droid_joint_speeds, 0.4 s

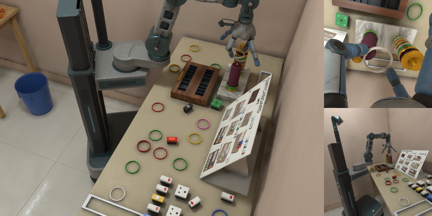R joints 19 -1 10 89 -2 82 -42, 568 -166 238, 0 1 -100, 90 44 1, 56, tips 0 -38 157, 114 0 146, 0 37 158, -116 0 145. Torso joints 521. Base. Camera 83 -1279 1134, 8 67 -74, 99 -12 0

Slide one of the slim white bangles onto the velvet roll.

[0.09, 0.02, 0.03, 0.13, 0.03, -0.16, -0.13, 0.74, 0.000, 0.000, 0.000, 0.000, 0.000, 0.000, 0.000, 0.000, 0.000, 0.008, 0.000, 0.006, 0.000, 0.000, 0.000, 0.000]
